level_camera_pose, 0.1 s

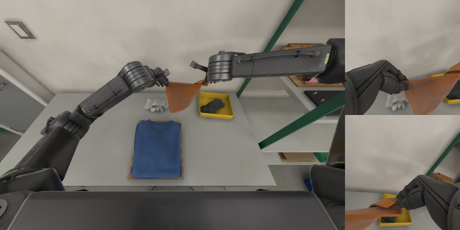R 158 334 436, -11 94 31, 53 -20 82, 0, tips 12 31 106, 18 42 106, 4 44 107, -10 39 103, -23 40 91. L -27 343 421, 48 85 22, 17 15 -97, 0, tips 12 -34 105, 19 -44 106, 3 -40 106, -10 -38 102, -24 -40 91. Base. Head 0 54. Camera 861, 0 82 58, 100 0 0
R539584359489594531553480582000t500500500i500500500m500500500r500500500l500500500 L493586355548585522517515403000t500500500i500500500m500500500r500500500l500500500 B500500500 E500500

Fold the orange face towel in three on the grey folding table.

Rt506538478i497479489m500486492 Lt506463479i496520490m502511493 B489482500
